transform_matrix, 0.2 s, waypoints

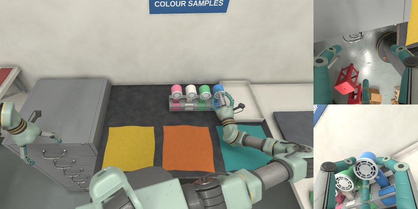R 518 -533 141, 97 -17 16, 8 -39 -92, 53, tips 0 -34 147, 30 18 146, -31 18 147. L 436 340 172, 0 -5 -100, 6 -100 5, 125, tips 0 71 147, 61 -35 147, -61 -35 147. Base. Camera -44 -46 892, 61 -15 -78, -26 -96 -2
right matrix: -0.218 0.079 0.973 0.518 -0.903 -0.395 -0.171 -0.533 0.371 -0.915 0.157 0.141; gripper: 0.053; thumb: 0.000 -0.034 0.147; index: 0.030 0.018 0.146; middle: -0.031 0.018 0.147
left matrix: 0.998 0.056 0.005 0.436 0.056 -0.997 -0.045 0.340 0.002 0.045 -0.999 0.172; gripper: 0.125; thumb: 0.000 0.071 0.147; index: 0.061 -0.035 0.147; middle: -0.061 -0.035 0.147
base: 0.000 0.000 0.000

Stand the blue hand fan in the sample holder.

right matrix: -0.223 0.090 0.971 0.507 -0.902 -0.397 -0.170 -0.530 0.370 -0.914 0.169 0.139; gripper: 0.059; thumb: 0.000 -0.038 0.147; index: 0.033 0.019 0.146; middle: -0.034 0.019 0.147
left matrix: 0.963 0.269 0.033 0.427 0.269 -0.941 -0.206 0.322 -0.025 0.207 -0.978 0.158; gripper: 0.108; thumb: 0.000 0.065 0.147; index: 0.051 -0.029 0.147; middle: -0.051 -0.029 0.147
base: 0.000 0.000 0.001
